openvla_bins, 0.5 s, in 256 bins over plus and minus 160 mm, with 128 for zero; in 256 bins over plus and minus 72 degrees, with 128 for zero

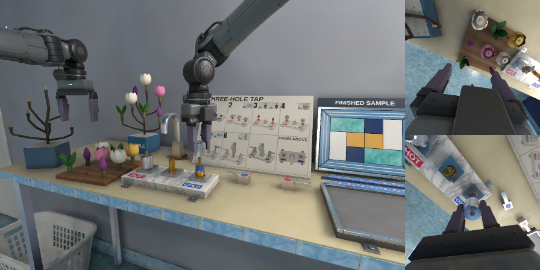R -9 32 608, 0 98 20, 79 -12 60, 37. L -411 -58 698, 0 98 20, 100 1 -9, 94. Base. Camera 275, 0 -98 -20

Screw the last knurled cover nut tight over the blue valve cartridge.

129 139 131 128 128 128 70 128 128 128 128 128 128 255 128 128 128
